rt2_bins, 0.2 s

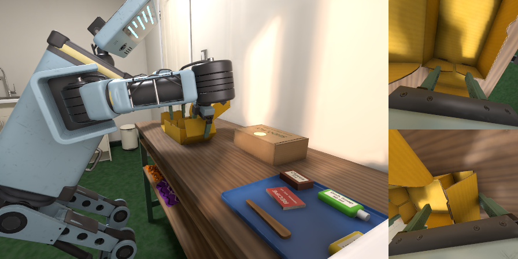R 498 -83 73, -1 33 -94, 1 -94 -33, 110. L 484 157 84, 1 -1 -100, -100 -2 -1, 59. Base. Camera 111 -840 297, 41 87 -26, 90 -43 -3

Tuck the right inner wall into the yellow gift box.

0 128 138 143 155 129 129 0 128 128 128 128 128 128 116 128 128 128
